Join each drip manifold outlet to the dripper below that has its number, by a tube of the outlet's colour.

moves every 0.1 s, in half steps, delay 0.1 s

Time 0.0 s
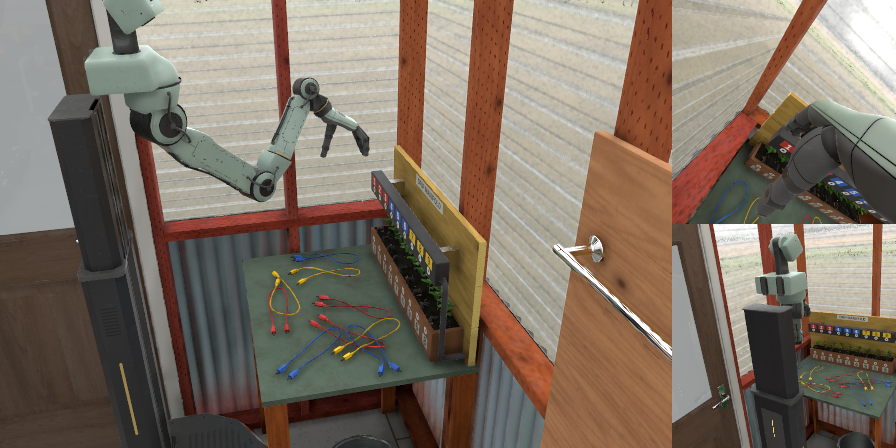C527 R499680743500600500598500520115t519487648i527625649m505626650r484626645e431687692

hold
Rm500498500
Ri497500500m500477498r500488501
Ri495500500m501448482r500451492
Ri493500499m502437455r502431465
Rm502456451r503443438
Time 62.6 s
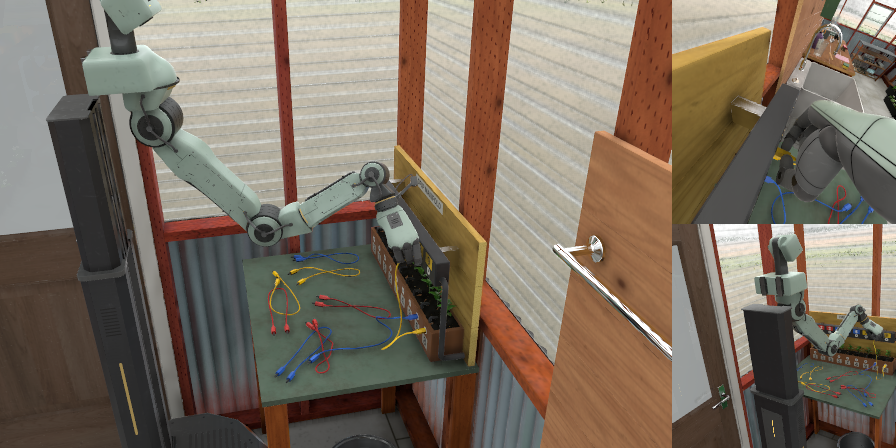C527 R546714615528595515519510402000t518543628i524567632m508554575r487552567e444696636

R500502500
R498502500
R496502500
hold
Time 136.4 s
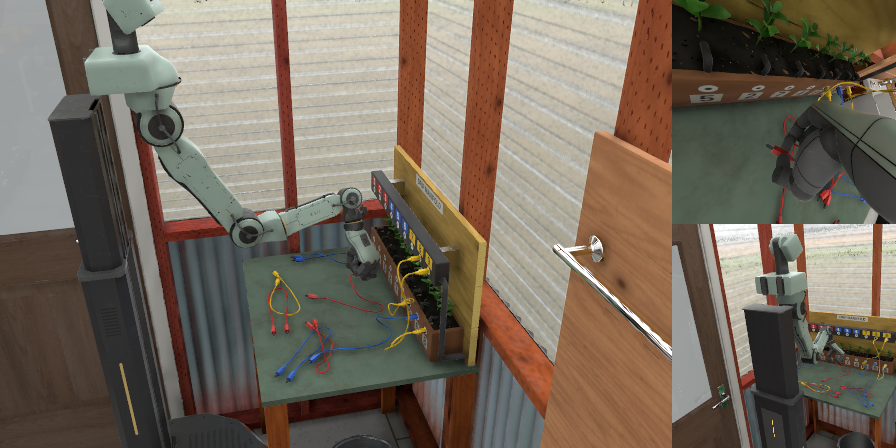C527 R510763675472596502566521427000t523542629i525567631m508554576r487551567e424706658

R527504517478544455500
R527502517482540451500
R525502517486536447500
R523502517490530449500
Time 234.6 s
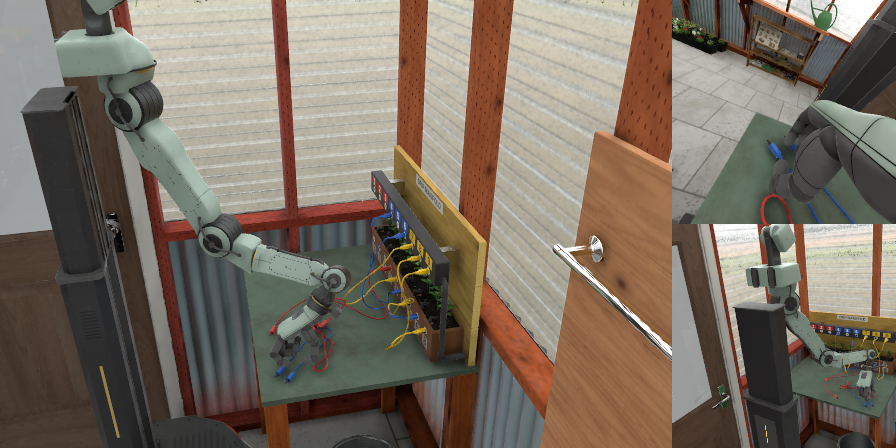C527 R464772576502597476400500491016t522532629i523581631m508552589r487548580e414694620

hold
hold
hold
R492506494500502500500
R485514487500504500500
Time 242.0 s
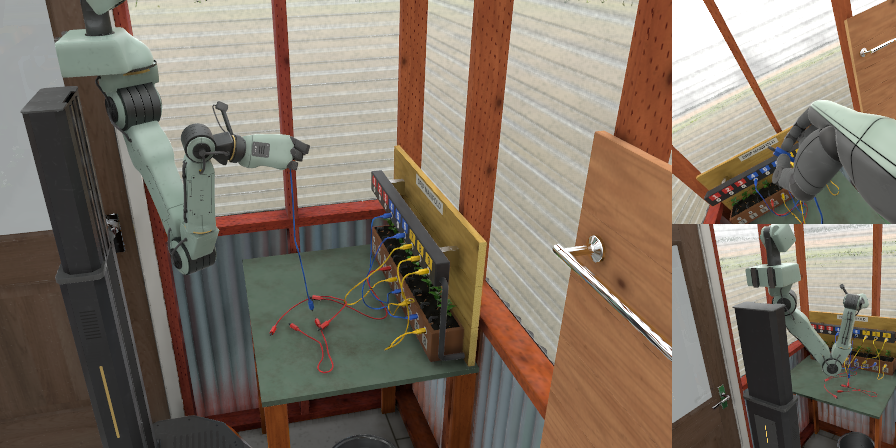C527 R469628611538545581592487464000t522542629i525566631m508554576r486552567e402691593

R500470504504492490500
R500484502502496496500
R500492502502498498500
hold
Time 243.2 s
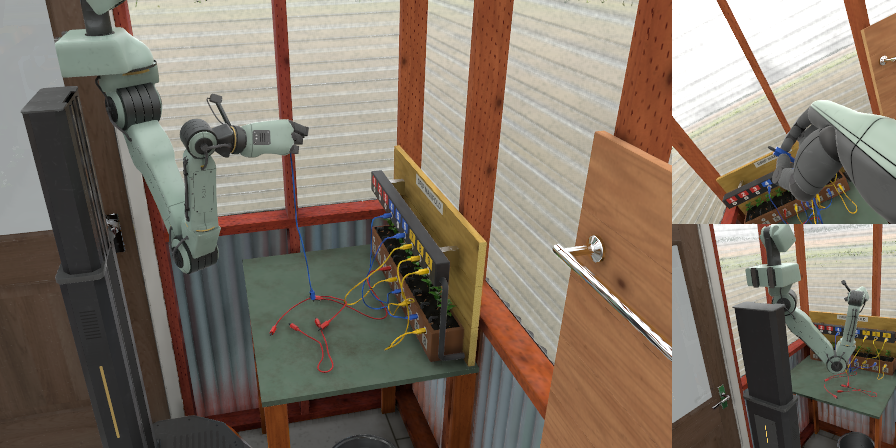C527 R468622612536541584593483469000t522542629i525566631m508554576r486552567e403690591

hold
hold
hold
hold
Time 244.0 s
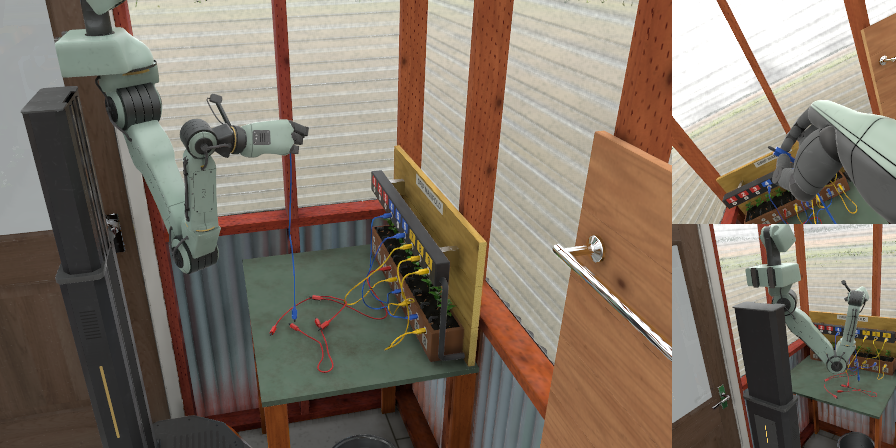C527 R468622612536541584593483469000t522542629i525566631m508554576r486552567e403690591

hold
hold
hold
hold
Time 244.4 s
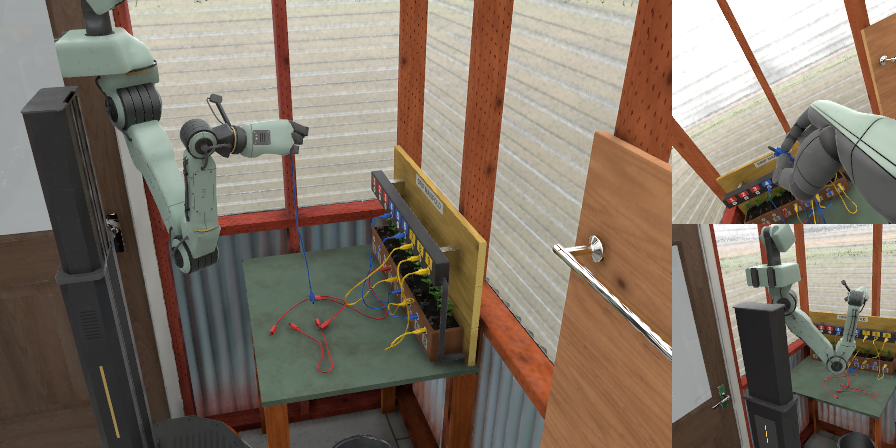C527 R468622612536541584593483469000t522542629i525566631m508554576r486552567e403690591

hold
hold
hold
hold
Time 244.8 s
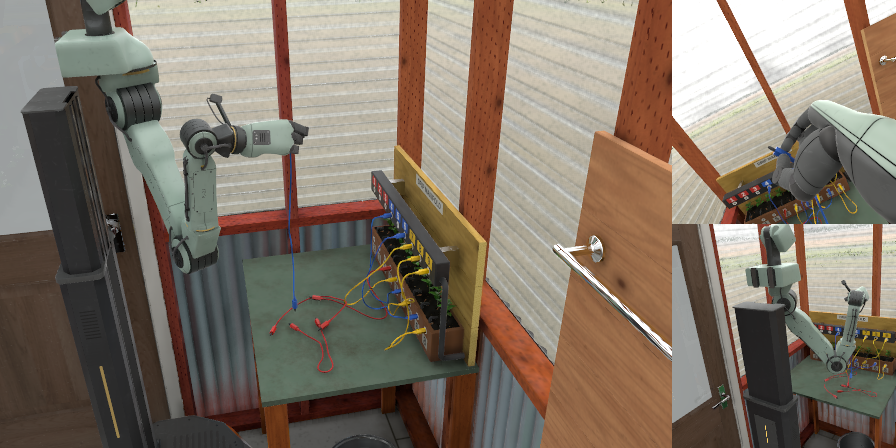C527 R468622612536541584593483469000t522542629i525566631m508554576r486552567e403690591

R493498514502494498500
R486498533504488498500
R477498553508482498500
R471498567510476496500
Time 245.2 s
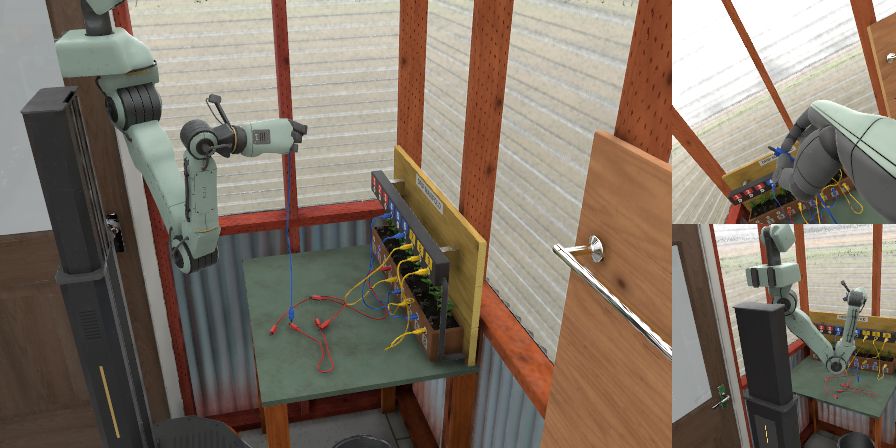C527 R466622617531539587595482474000t522542629i525566631m508554576r486552567e402691593

R464496582514470495500
R459494594516464497500
R459494598518460499500
R461496600520458499500
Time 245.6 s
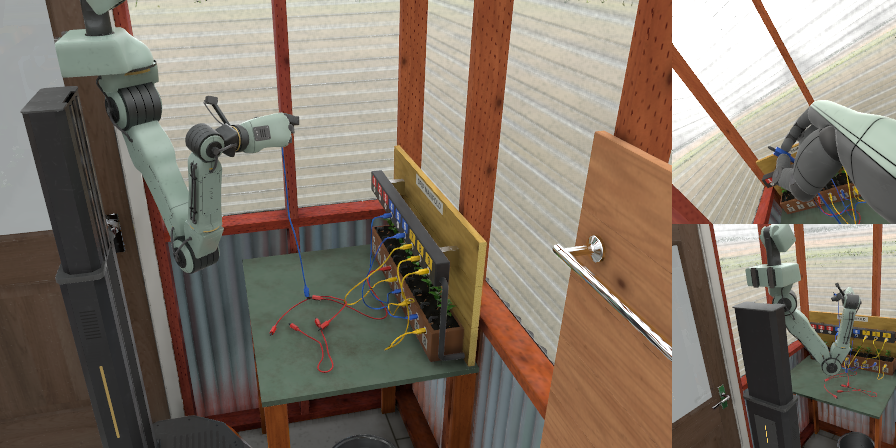C527 R458621633513530594598481492000t522542629i525566631m508554576r486552567e401694599

R463496602520458501500
R463496602520460503500
R463500602520462503500
R465508604518464503500t505523487
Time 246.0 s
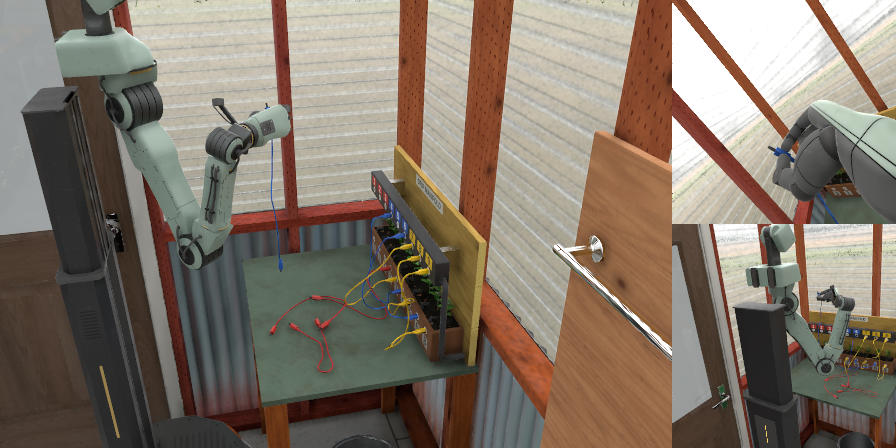C527 R448619656483516597596481520000t522542629i525566631m508554576r486552567e401699612

R469524605514470505500
R473538601510478506500
R479554593502486506500
R486568585496494508500
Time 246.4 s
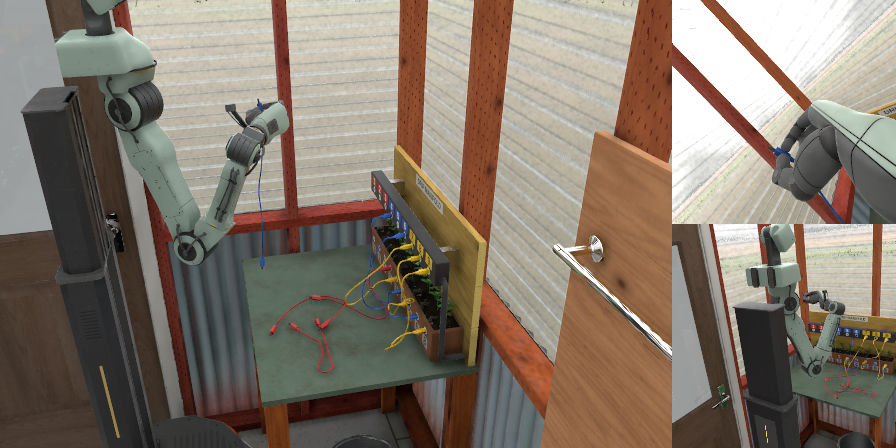C527 R440623679460504592590481540000t523542629i525566631m508554576r486552567e393704627

R492578576492502508500
R501588564486510507500
R516594549480518507500
R530596538476524507500
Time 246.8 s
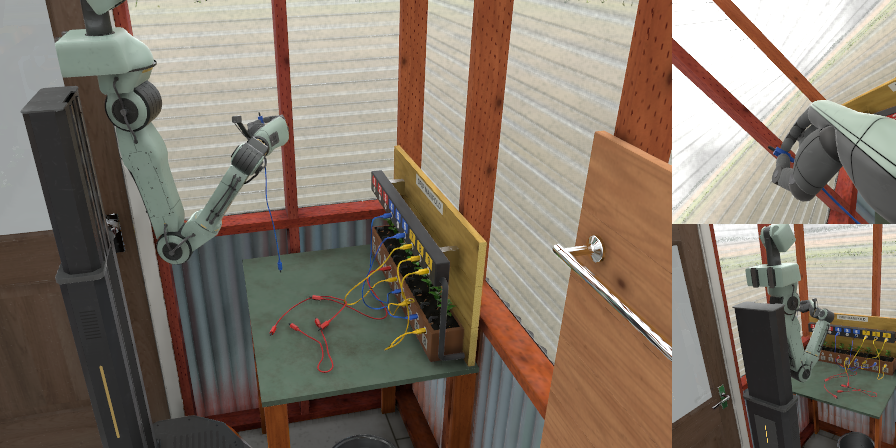C527 R439643697461509591591490540000t523541629i525566631m508554576r486552567e373708635

R549590528474528507500
R565584521472530507500
R577574518472532507500
R585564516474536507500
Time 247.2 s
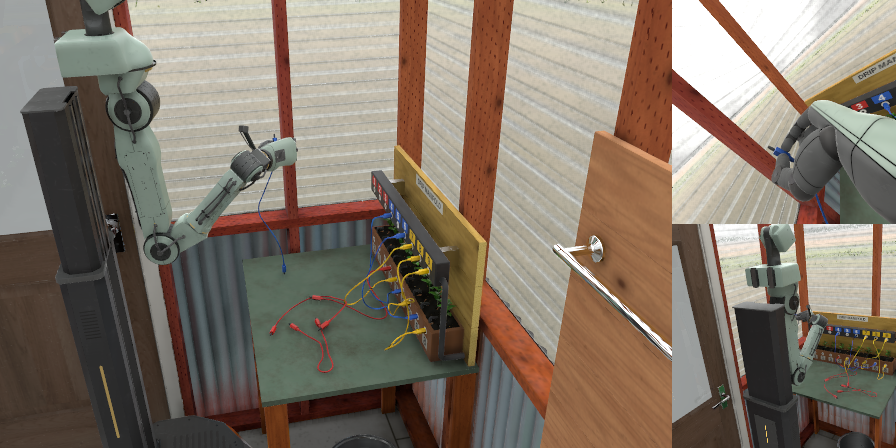C527 R449660703476522594597500525000t524542629i525566631m508554576r486552567e369708635

R589560514474536507500
R590560512476536507500
R586564508476536509500
R582572506477536511500
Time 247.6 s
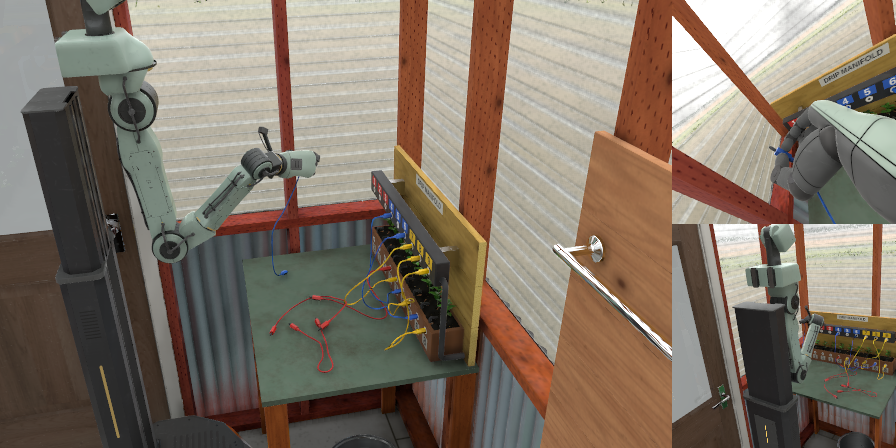C527 R468674706497539592600508500000t525542629i525566631m508554576r486552567e374708637

R572580505479536511500
R560590503479536511500
R548596500479534513500
R542600498479534515500
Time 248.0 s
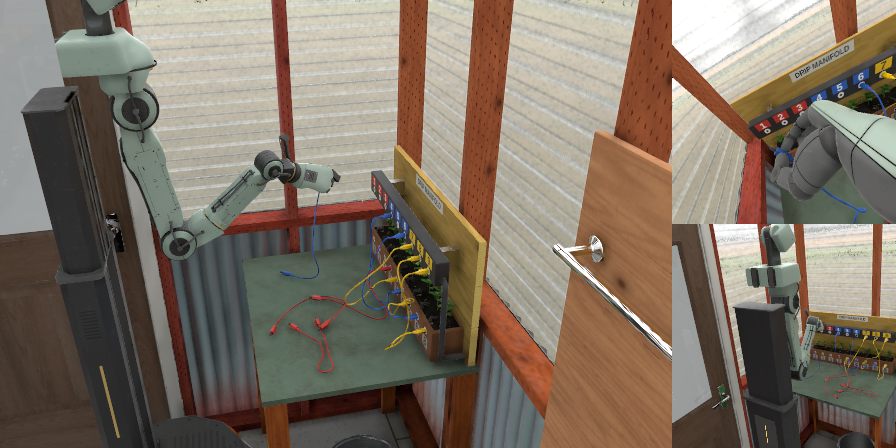C527 R486695707517555582594515470000t525542629i525566631m508554576r486552567e378707640

R540604496479536515500
R538604494481534515500
R536604494481534515500
R534604492481536513500
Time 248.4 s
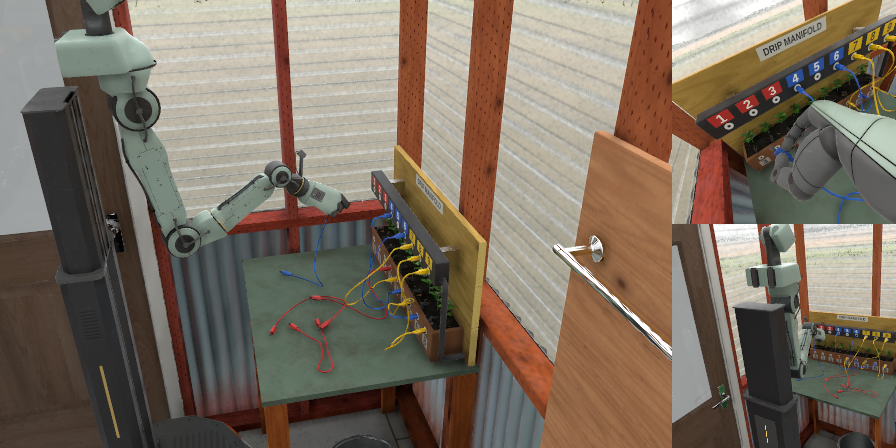C527 R495719706528568568581520446000t525542629i525566631m508554576r486552567e381706644

R534602492481538513500
R533602490483538513500
R533598488487536513500
R533592486489534512500
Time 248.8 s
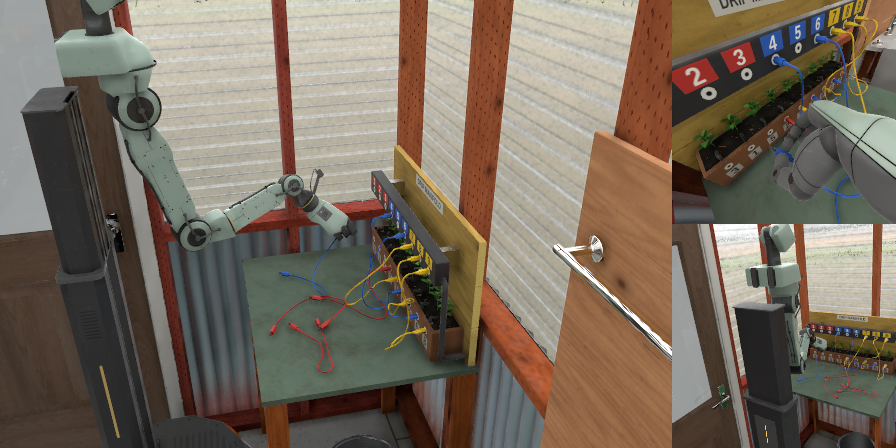C527 R502739704536577552564520426000t525542629i525566631m508554576r486552567e387704649

R533580488492532510500t501523487
R531570489496530506500
R531562489498528506500
R538546492498526506500
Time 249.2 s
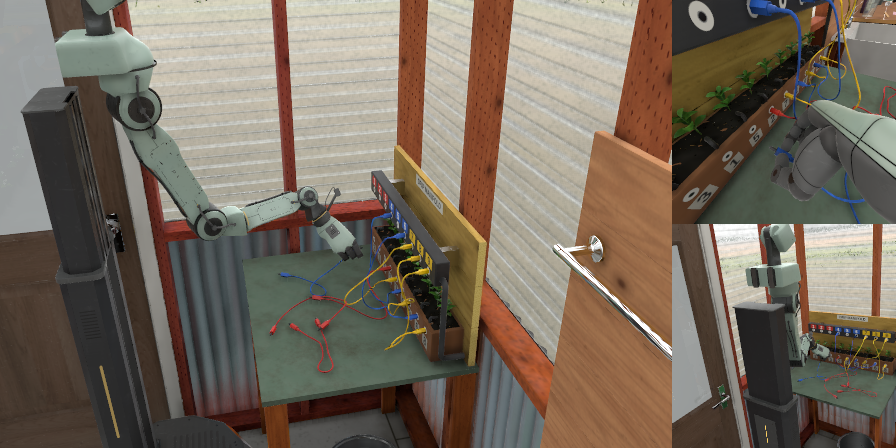C527 R510760700542583537540520411000t525542629i525566631m508554576r486552567e400698659

R550524496500524504500
R550510500500520504500
R540504500500516504500
R526500499500510502500
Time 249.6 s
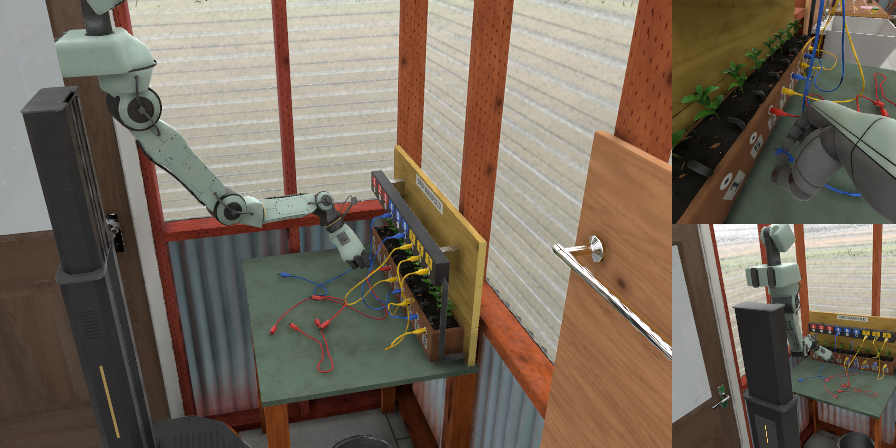C527 R519765699545584530525521405000t525542629i525566631m508554576r486552567e412691666

R512498499500506500500
R504498498
R502500500
R502500500
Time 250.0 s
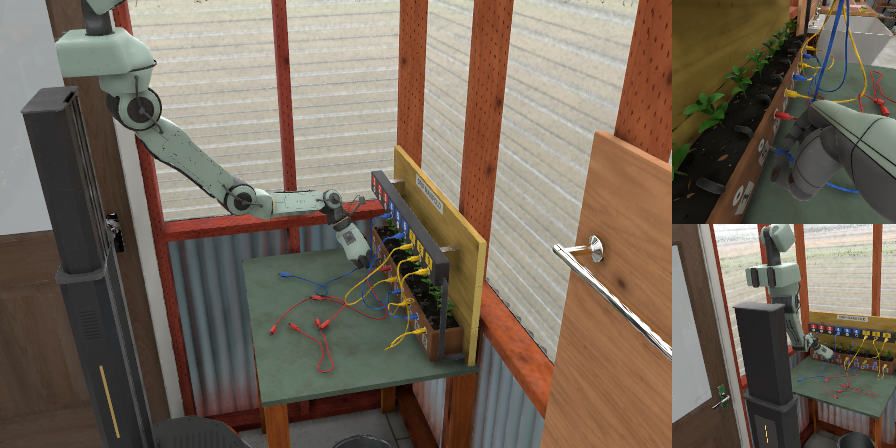C527 R523765699546584528520521404000t525542629i525566631m508554576r486552567e418686669

hold
hold
hold
hold
hold
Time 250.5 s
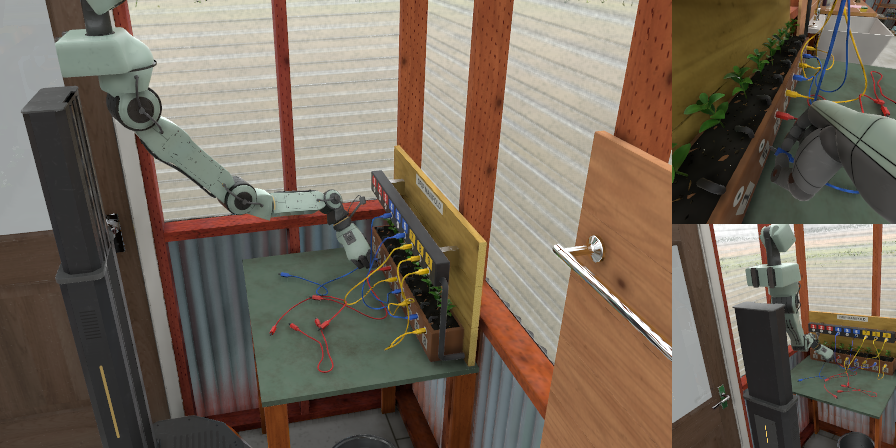C527 R523765699546584528520521404000t525542629i525566631m508554576r486552567e418686669

R506498502
R510498506
R512498507
R512500503
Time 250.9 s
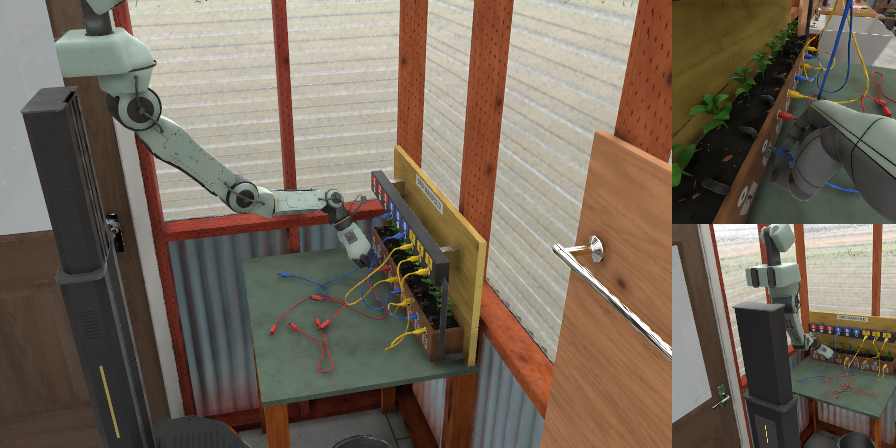C527 R525765700546584528520521404000t525542629i525566631m508554576r486552567e420684670

R512500501t500522487i505477482
R510498500
R508496500
R506494500
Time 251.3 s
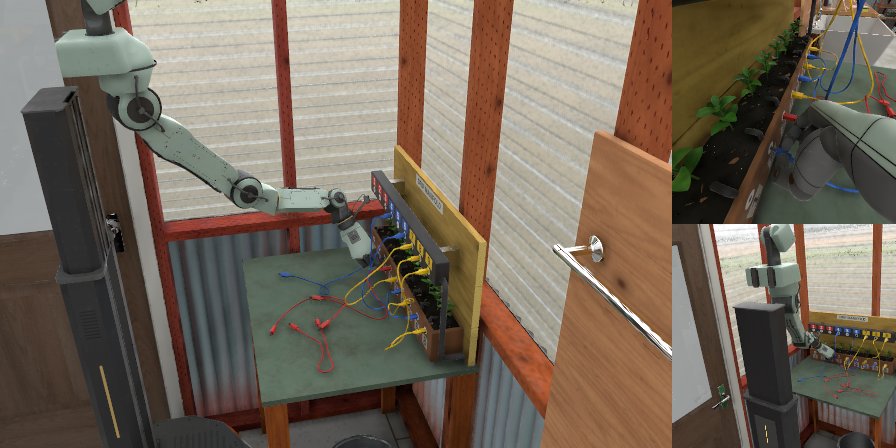C527 R527765700546584528520521404000t524542629i525566631m508554576r486552567e423682671

R506494500
R506494500
hold
hold
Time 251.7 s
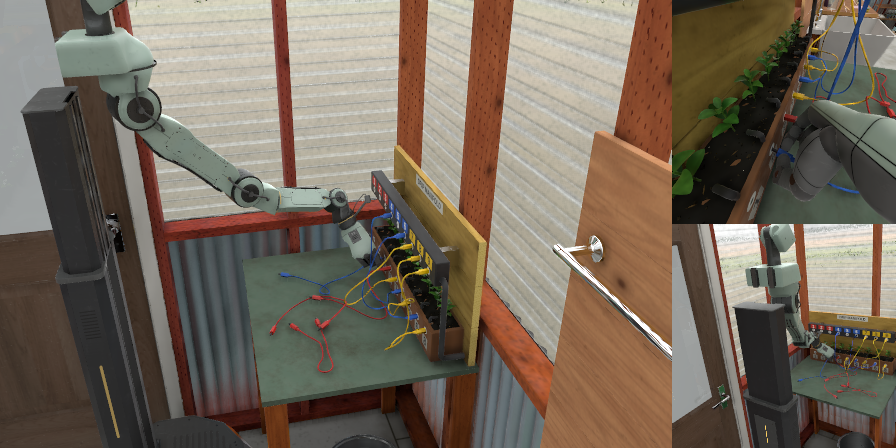C527 R528764700546584528520521404000t522542629i525566631m508554576r486552567e423681671

hold
R506490500t502520489i504478483
R508484498t502516492i504482487
R508484498t502513494i503485489
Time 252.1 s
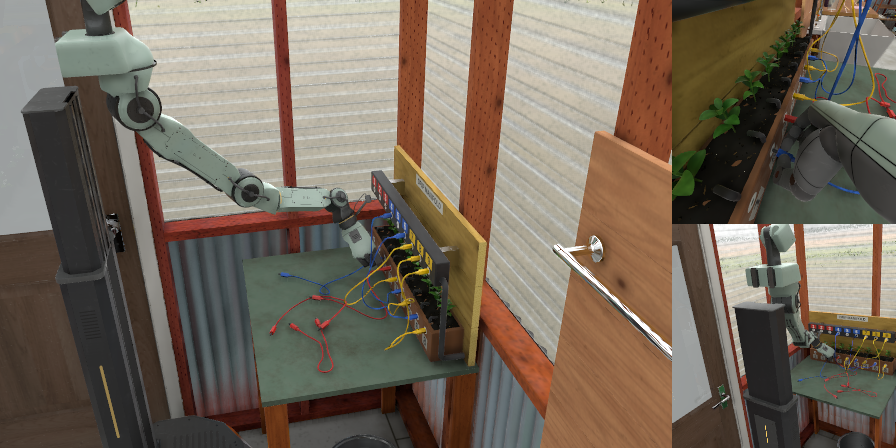C527 R528764700546584528520521404000t520542629i525566632m508554576r486552567e423681671

R508488500t503511495i503486490
Rt503509495i503488491
Rt503509496
R502496502t503508496i502489493
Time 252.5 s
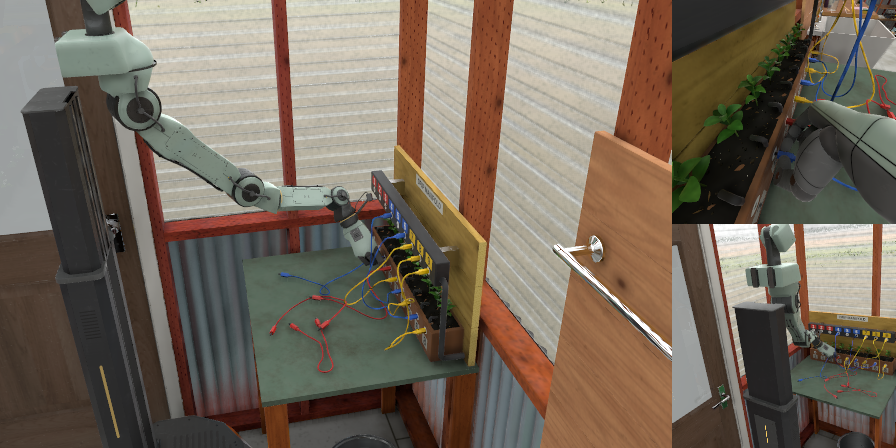C527 R529763699546584528520521404000t520541630i527566631m508554576r486552567e424681671

Rt503511495i499490495
Rt503513494i499489494m500500501r500499501
Rt504520489i502482489r501499502
Rt505525484i505477483
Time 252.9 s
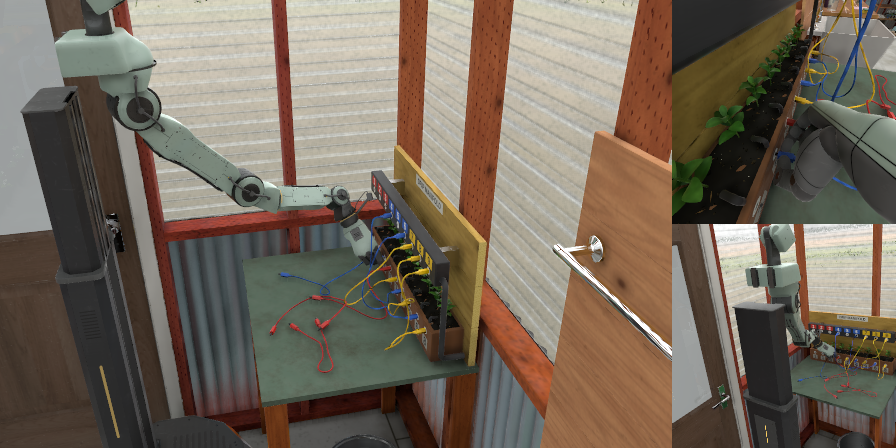C527 R529762700546584528520521404001t520541630i524567632m508554576r486551568e424681671

R504500502t505526484r500501500
R508500504i505476483
R512498507m500500499r500500499
R518498509
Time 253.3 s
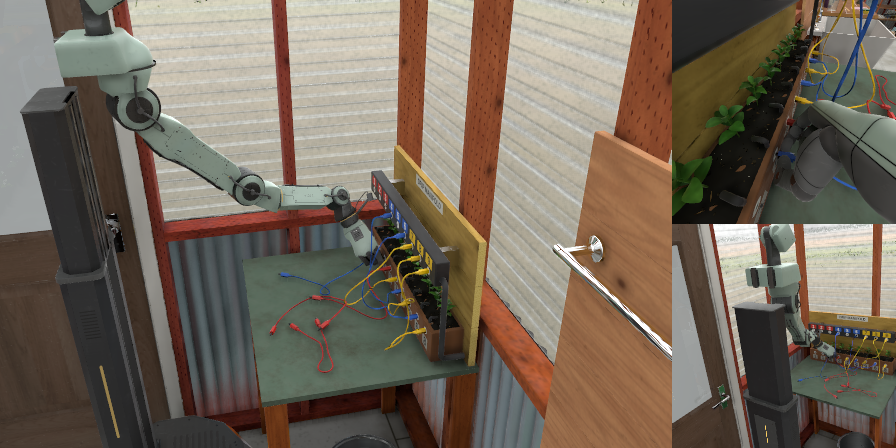C527 R530762700546584528520521404000t520541630i525567632m508554576r486552568e425679672

R524496509
R524494509
R522492509
R524492509
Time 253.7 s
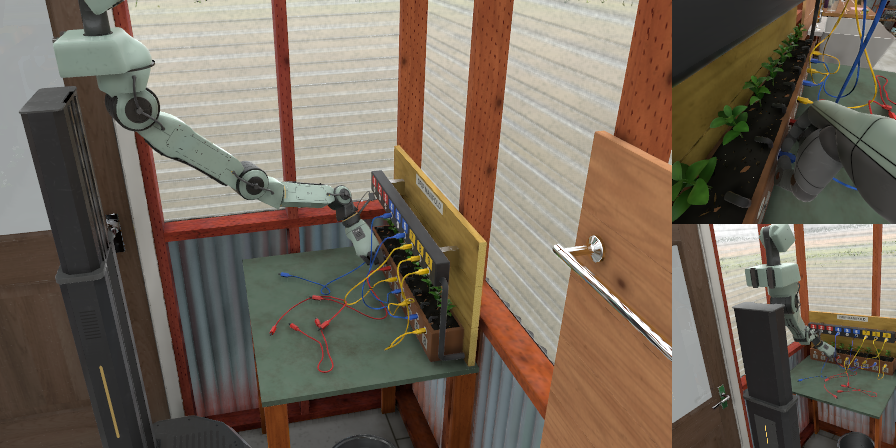C527 R531762700546584527519521404000t520541630i524567632m508554576r486551568e428676674

hold
hold
R514494507t504520489i504481488
R506496504t501507497i501493497
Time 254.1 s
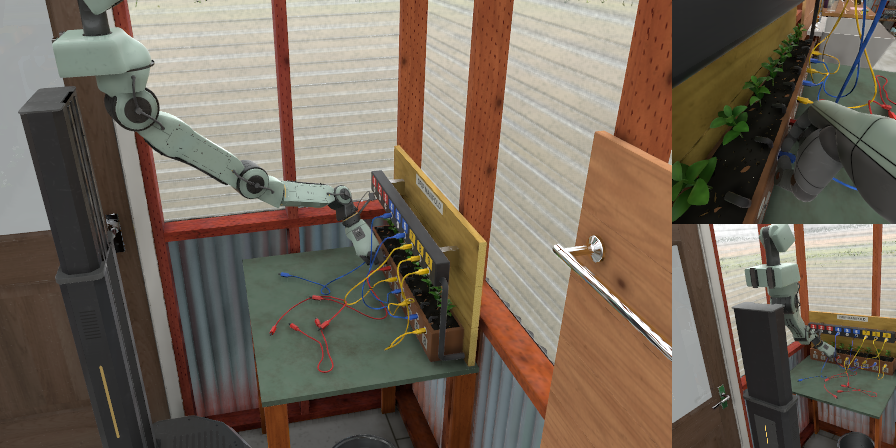C527 R531762700546584528519521404000t520541630i524567632m508554576r486551568e428677673

R502498502t500499500i500501500
R500500500
R494500498t500499500
R486502495t500498500i500501500
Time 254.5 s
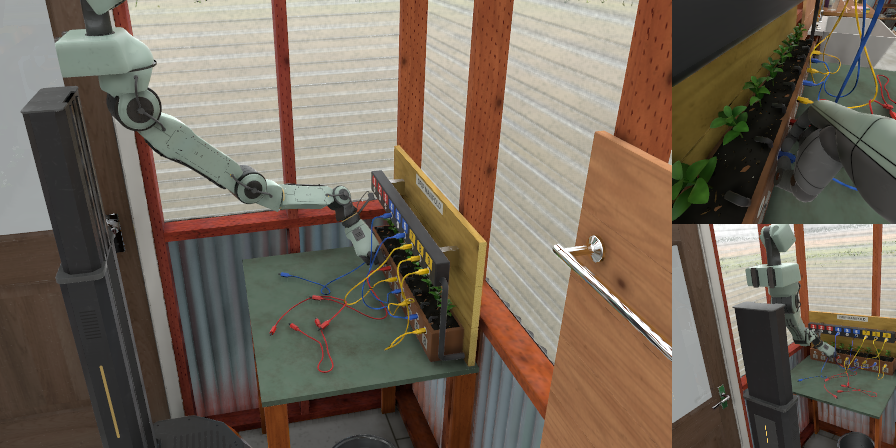C527 R531762700547584528520521404002t520540630i524568632m508554576r486551568e425679672

R476504495t500496500i500503500
R470504495t500495500i499504500
R480502497t500498500i499504500m500499502r500499502
Rt502502499i500503499m500499507r500498506
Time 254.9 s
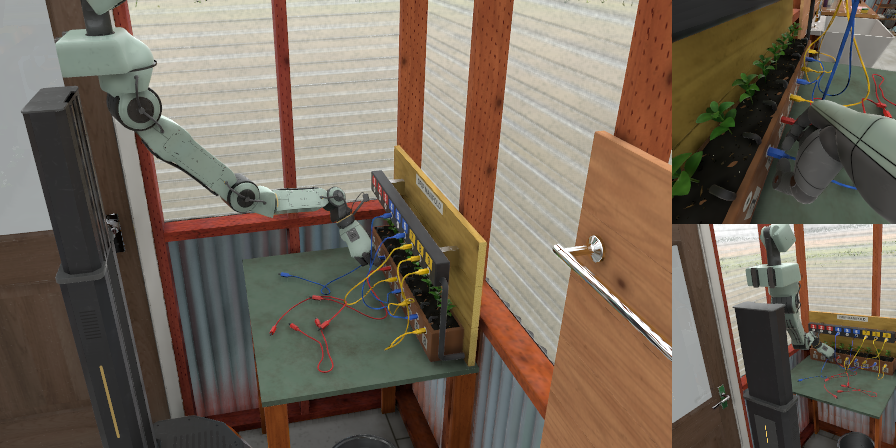C527 R525763699546584528520521404008t520535630i524572632m508554576r487551568e419685669

Rt502504499i500501499m500498509r500499506
Rm500499509r500499507
R500500498i500498500m500500507r500499507
R496500498t501505500i501495500
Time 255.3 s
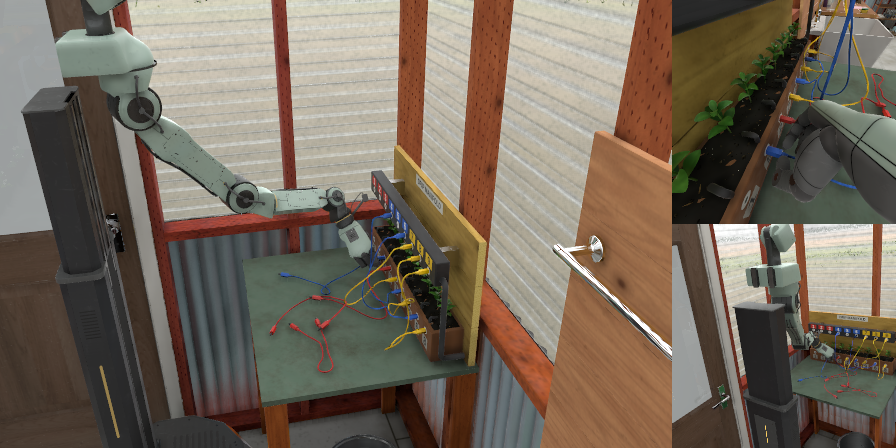C527 R526763699546584528520521404004t521539629i524573631m508552586r487549576e419685669

Ri501495500
Ri501495500
Rt500498500i500495500
R504498500t500500499i500499499
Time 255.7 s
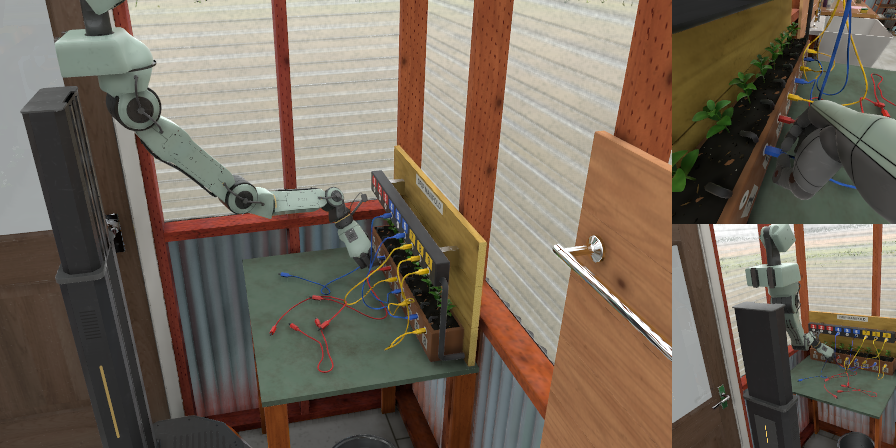C527 R525763699546584528520521404000t522542629i525568631m508552589r487549580e419685669

R508498502t501509495i501492495m500500498r500500498
R512496505t502519490i503485490m500500496r500500496
R518496507t504524486i505479485
R522496509m500500496r500500497
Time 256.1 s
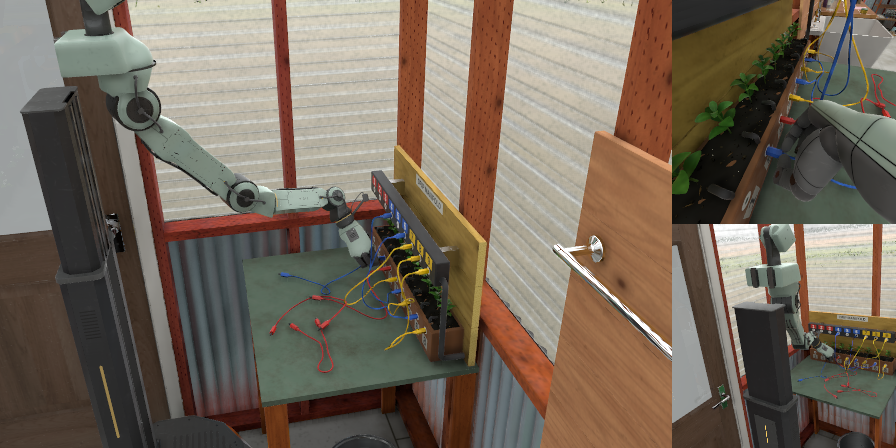C527 R526763699546584528520521404000t521542629i525567631m508552586r487549577e420684669

R526496509m500500496r500500497
R528496509m500500496r500500497
R528496509m500500496r500500497
Rm500500496r500501497
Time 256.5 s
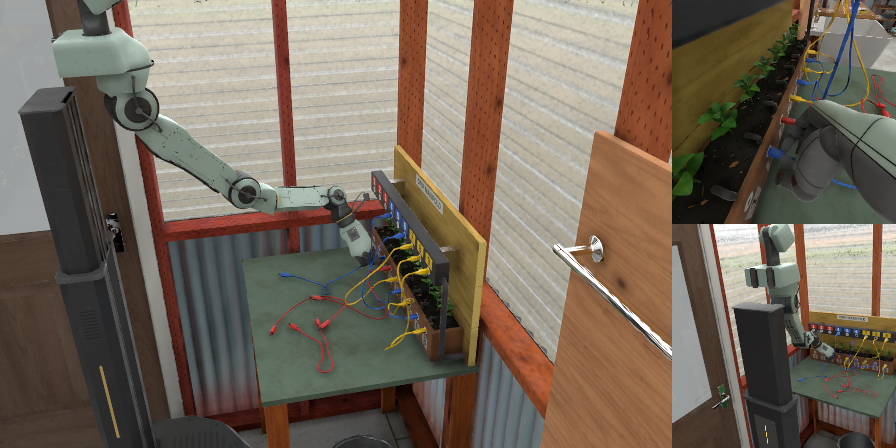C527 R527762700546584528519521404000t517542628i524568631m508553581r487549573e422682671

R524498509
Rm500501497r500501497
hold
R522498509
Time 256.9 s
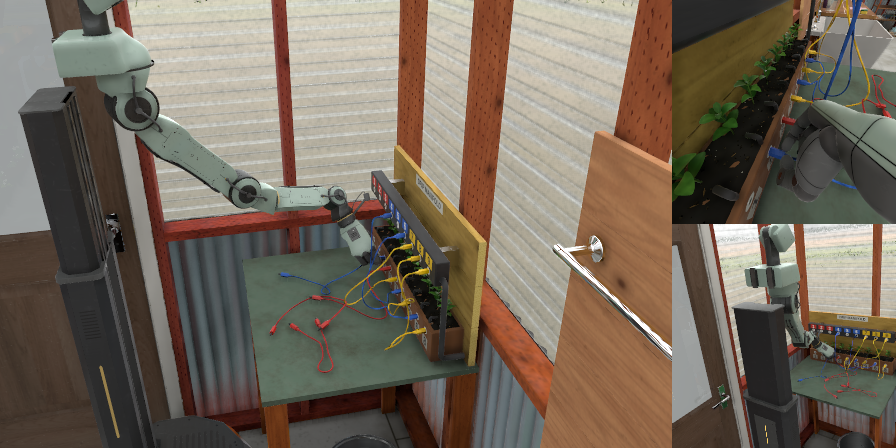C527 R527762700546584528520521404000t517543628i524568631m508553577r487550569e423682671

R514500505m500501499r500501498
R504502502
R500504500
R496504498
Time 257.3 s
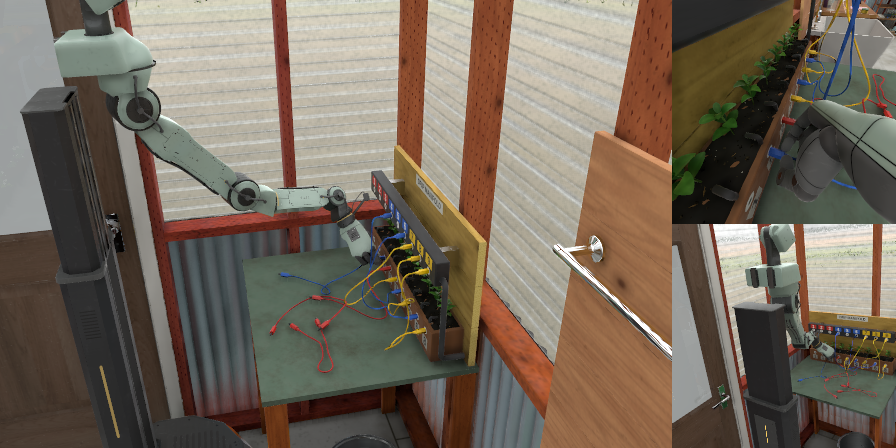C527 R527762700547584528520521404000t517542628i524568631m508554576r487551567e421684670

hold
hold
hold
Rt505518490i504483489
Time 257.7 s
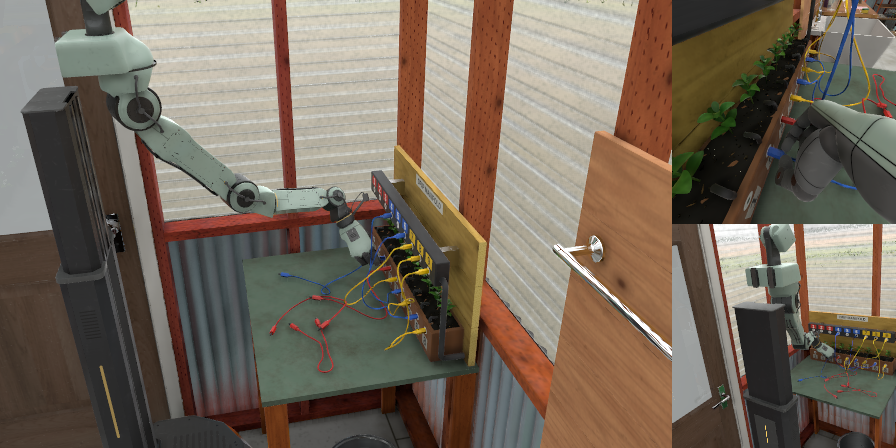C527 R526763700546584528520521404000t519542629i524567631m508554576r487551567e420684669

R502502498t502507497i501494497
Rt500499500i500501500
R502502500
Rt500499500i500502500
Rt500498500
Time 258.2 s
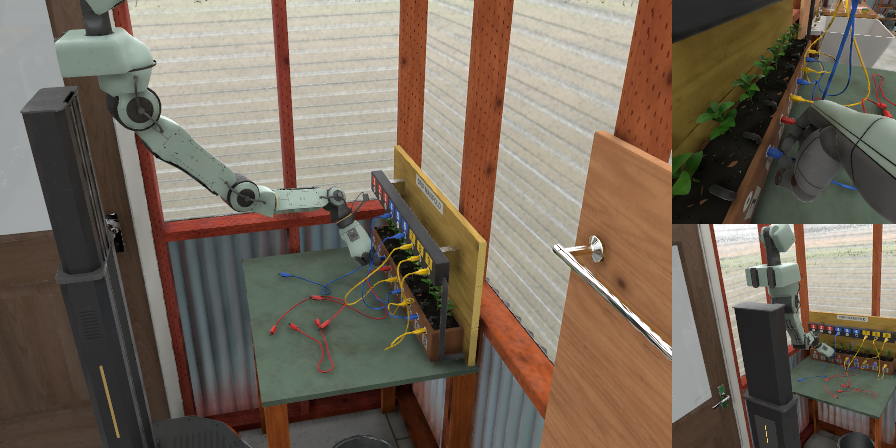C527 R526763699546584528520521404001t518541629i524568631m508554576r487551567e421684670

R498496500t500496500i499503500
R492492502t501494500i499507500m500499504r500499504
R484488503498500502500t502494500i499508500m500498508r500497507
R478482503496498504500t503497500m500498509r500498509
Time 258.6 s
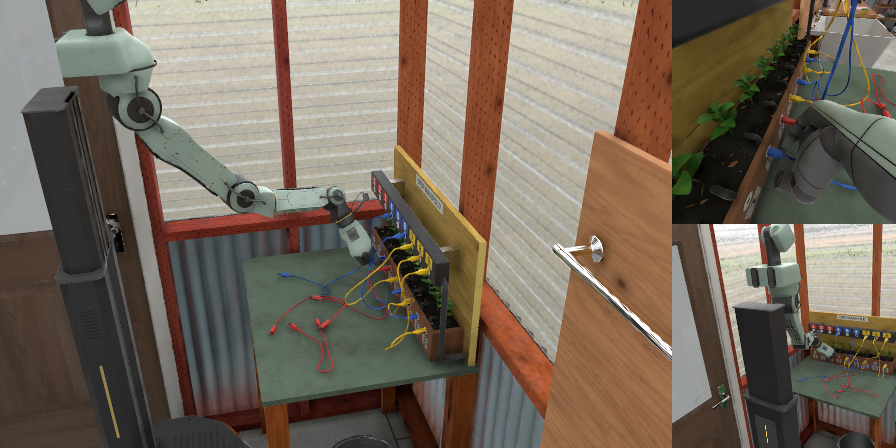C527 R525762700546584528520521404008t519536629i524574631m508554578r487550570e419686669

R459476512491488512500m500500507r500499507
R439476519485478521500t502501500m500500505r500500505
R431480519481466529500m500500504
R431488513478456533500
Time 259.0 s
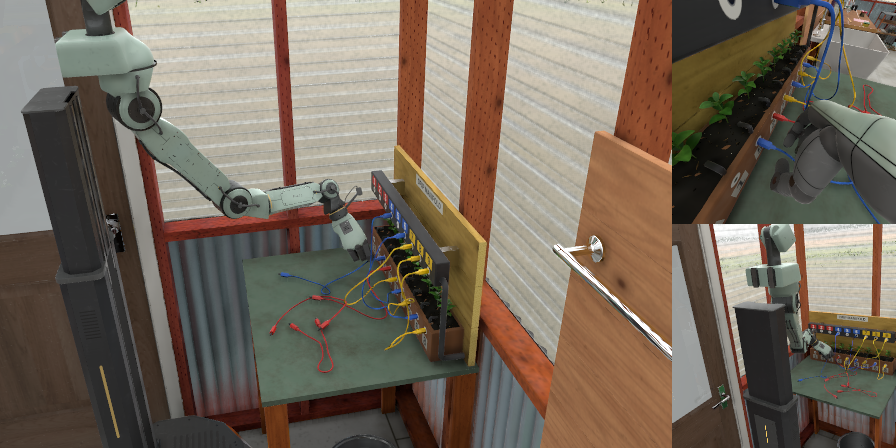C527 R516758702536590526527516405012t522534629i523578631m508552587r487548578e413689668

R438496507480450533500r500500501
R446500501484446533500
R452502494488444531500
R456502490493444528500
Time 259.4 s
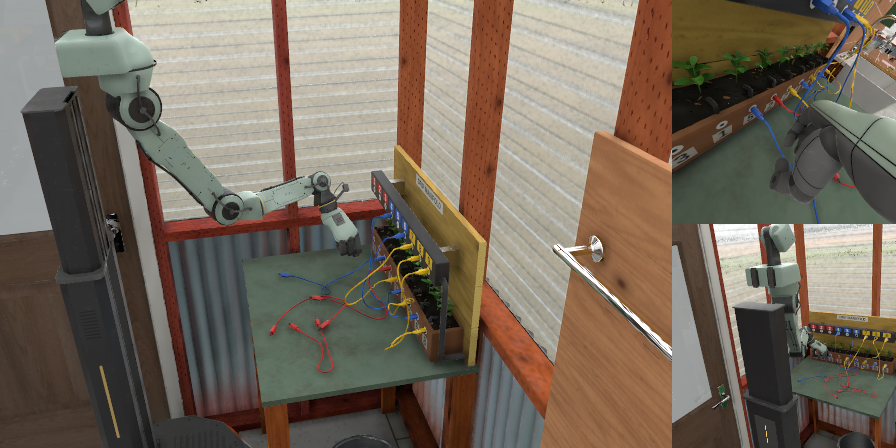C527 R500756703501598518560514421011t522535629i523578631m508552589r487548580e406694664

R461502488495442526500
R463502488499440524500
R465504488503440522500
R467506486505440518500
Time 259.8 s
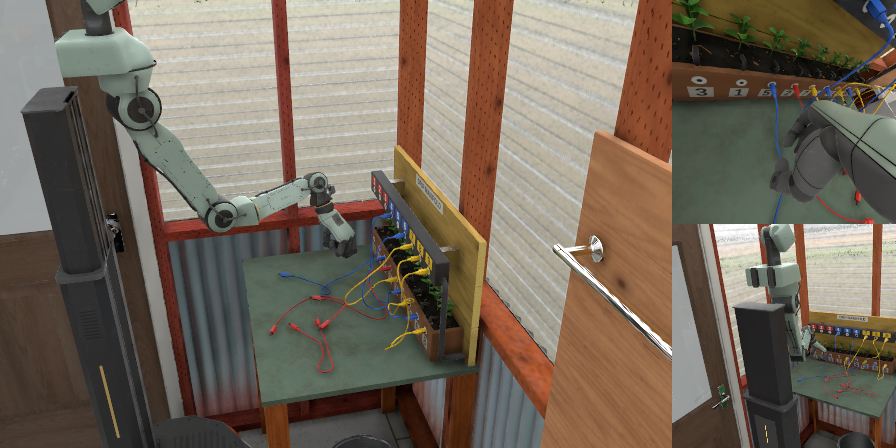C527 R490757700476596510585526454011t522535629i523578631m508552589r487548580e402698658

R469504484507440516500
R469504484509440514500
R469504484513440511500
R469506482518440509500
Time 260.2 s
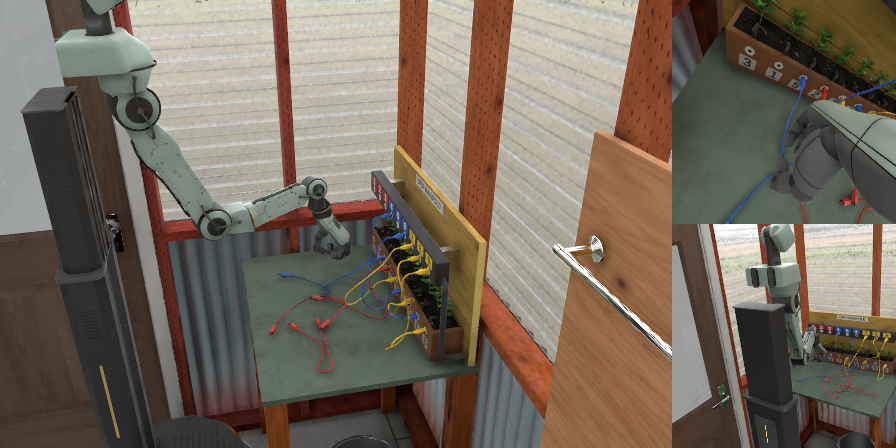C527 R482758697462593501593538498011t522535629i523578631m508552589r487548580e399701652

R469506480520440505500
R467506478522440503500
R465506476524442499500
R465506474526444495500
